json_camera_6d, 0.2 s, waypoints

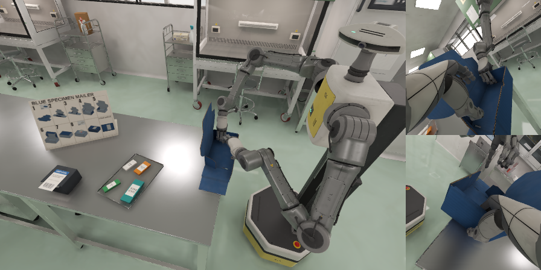R 129 21 1294, -3 79 61, -14 60 -79, 8, tips 17 40 133, 25 65 136, 7 64 135, -11 63 131. L 149 75 1050, -18 34 92, 27 92 -28, 76, tips 11 -4 134, 25 -97 136, 6 -96 135, -11 -97 131. Base. Camera 894, 3 -75 -66
{"right": {"position": [0.129, 0.021, 1.294], "rotation": [0.989, 0.114, -0.092, -0.142, 0.597, -0.790], "gripper": 0.008, "thumb": [0.017, 0.040, 0.133], "index": [0.025, 0.065, 0.136], "middle": [0.007, 0.064, 0.135], "ring": [-0.011, 0.063, 0.131]}, "left": {"position": [0.149, 0.075, 1.050], "rotation": [0.946, -0.198, 0.257, 0.269, 0.921, -0.283], "gripper": 0.076, "thumb": [0.011, -0.004, 0.134], "index": [0.025, -0.097, 0.136], "middle": [0.006, -0.096, 0.135], "ring": [-0.011, -0.097, 0.131]}, "base": [0.000, 0.000, 0.000]}

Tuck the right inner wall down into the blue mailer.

{"right": {"position": [0.129, 0.021, 1.294], "rotation": [0.989, 0.114, -0.092, -0.142, 0.597, -0.789], "gripper": 0.017, "thumb": [0.016, 0.034, 0.133], "index": [0.025, 0.071, 0.136], "middle": [0.007, 0.070, 0.135], "ring": [-0.011, 0.069, 0.131]}, "left": {"position": [0.149, 0.075, 1.050], "rotation": [0.946, -0.198, 0.257, 0.269, 0.921, -0.282], "gripper": 0.068, "thumb": [0.012, -0.011, 0.134], "index": [0.025, -0.092, 0.135], "middle": [0.006, -0.094, 0.135], "ring": [-0.011, -0.094, 0.131]}, "base": [0.000, 0.000, 0.000]}
